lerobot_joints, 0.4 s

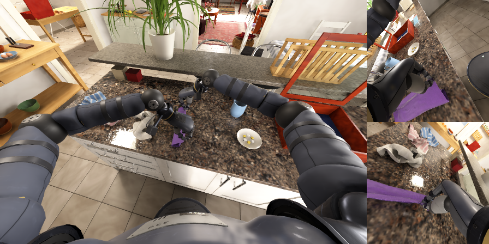R joints 71 32 -75 83 83 -56 -15, 606 -65 66, 0 1 -100, 49 87 1, 0, tips 14 38 126, 23 45 124, 7 49 126, -10 43 56, -22 42 51. L joints 74 28 -83 108 93 -60 -27, 401 -39 83, 0 -1 -100, 21 98 -1, 0, tips 16 -41 123, 17 -54 124, 6 -45 63, -10 -43 56, -22 -42 51. Torso joints 751. Base. Head -6 52. Camera 125 -7 546, 62 -6 -78, -10 -100 0
{"right_j1.pos": 71.1, "right_j2.pos": 31.9, "right_j3.pos": -74.8, "right_j4.pos": 82.6, "right_j5.pos": 82.8, "right_j6.pos": -56.2, "right_j7.pos": -15.0, "right_grip.pos": 0, "right_thumb_x.pos": 13.7, "right_thumb_y.pos": 38.1, "right_thumb_z.pos": 125.5, "right_index_x.pos": 22.7, "right_index_y.pos": 45.1, "right_index_z.pos": 123.9, "right_middle_x.pos": 6.8, "right_middle_y.pos": 49.3, "right_middle_z.pos": 126.1, "right_ring_x.pos": -9.9, "right_ring_y.pos": 42.5, "right_ring_z.pos": 55.6, "right_little_x.pos": -22.3, "right_little_y.pos": 41.9, "right_little_z.pos": 50.7, "left_j1.pos": 73.7, "left_j2.pos": 27.9, "left_j3.pos": -82.6, "left_j4.pos": 108.2, "left_j5.pos": 92.5, "left_j6.pos": -59.8, "left_j7.pos": -27.2, "left_grip.pos": 0, "left_thumb_x.pos": 15.9, "left_thumb_y.pos": -40.9, "left_thumb_z.pos": 122.9, "left_index_x.pos": 16.5, "left_index_y.pos": -53.6, "left_index_z.pos": 123.9, "left_middle_x.pos": 6.5, "left_middle_y.pos": -44.9, "left_middle_z.pos": 62.8, "left_ring_x.pos": -10.0, "left_ring_y.pos": -43.3, "left_ring_z.pos": 55.8, "left_little_x.pos": -22.3, "left_little_y.pos": -41.5, "left_little_z.pos": 50.7, "t1.pos": 751.1, "forward.pos": 0.0, "left.pos": 0.0, "turn_left.pos": 0.0, "pan.pos": -5.7, "tilt.pos": 51.7}

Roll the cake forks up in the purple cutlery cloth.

{"right_j1.pos": 70.3, "right_j2.pos": 33.1, "right_j3.pos": -74.7, "right_j4.pos": 83.2, "right_j5.pos": 83.0, "right_j6.pos": -55.7, "right_j7.pos": -15.8, "right_grip.pos": 0, "right_thumb_x.pos": 18.3, "right_thumb_y.pos": 71.3, "right_thumb_z.pos": 110.7, "right_index_x.pos": 19.1, "right_index_y.pos": 34.5, "right_index_z.pos": 118.5, "right_middle_x.pos": 4.6, "right_middle_y.pos": 34.5, "right_middle_z.pos": 117.2, "right_ring_x.pos": -10.2, "right_ring_y.pos": 42.4, "right_ring_z.pos": 56.0, "right_little_x.pos": -22.1, "right_little_y.pos": 41.9, "right_little_z.pos": 50.6, "left_j1.pos": 72.8, "left_j2.pos": 26.6, "left_j3.pos": -83.3, "left_j4.pos": 107.5, "left_j5.pos": 91.1, "left_j6.pos": -59.0, "left_j7.pos": -26.7, "left_grip.pos": 0, "left_thumb_x.pos": 18.7, "left_thumb_y.pos": -63.4, "left_thumb_z.pos": 111.9, "left_index_x.pos": 21.6, "left_index_y.pos": -31.3, "left_index_z.pos": 112.7, "left_middle_x.pos": 6.4, "left_middle_y.pos": -44.8, "left_middle_z.pos": 62.7, "left_ring_x.pos": -10.0, "left_ring_y.pos": -43.5, "left_ring_z.pos": 55.6, "left_little_x.pos": -22.0, "left_little_y.pos": -41.5, "left_little_z.pos": 50.6, "t1.pos": 751.1, "forward.pos": 0.0, "left.pos": 0.0, "turn_left.pos": 0.0, "pan.pos": -5.7, "tilt.pos": 51.7}
